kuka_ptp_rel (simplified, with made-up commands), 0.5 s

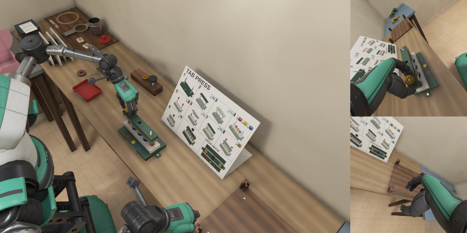R joints 122 94 -88 115 86 -80 22, 439 -411 258, 0 0 -100, 100 -1 0, 50, tips 15 14 124, 24 79 126, 7 79 126, -10 40 66, -21 39 59. L joints 114 66 -105 110 115 -57 -31, 467 170 142, -1 1 -100, -37 93 1, 36, tips 15 -21 125, 24 -73 126, 7 -72 125, -10 -40 63, -21 -39 57. Torso joints 247. Base. Camera 313 -658 1064, 27 58 -77, 91 -42 0

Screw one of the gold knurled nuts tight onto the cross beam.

R: PTP_REL {A1 0.18, A2 -0.09, A3 0.20, A4 -0.11, A5 0.12, A6 -0.26, A7 -0.03}
R: GRIP(49.9)
L: PTP_REL {A1 8.45, A2 -0.37, A3 -6.55, A4 15.22, A5 -39.87, A6 -5.23, A7 76.05}
L: SET_ring({ring_x 0.0, ring_y 0.5, ring_z 1.9})
L: SET_little({little_x -0.4, little_y 0.3, little_z 2.1})
SET_torso({t1 -1.6})
